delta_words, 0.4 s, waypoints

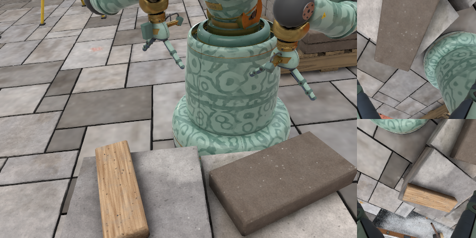R -61 287 581, 1 100 0, 66 -1 -75, 83, tips 0 -72 80, 0 70 83. L 190 328 487, 1 100 1, -66 0 75, 83, tips 0 72 81, 0 -72 81. Camera 829, -5 62 78, 100 8 0

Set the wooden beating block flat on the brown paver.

R left 12 down 41 near 6 tipnear 2 cw 17 tipright 4t500510509i500487510 L left 29 down 27 near 10 tipnear 3 cw 17 tipright 1t500490508i500508507
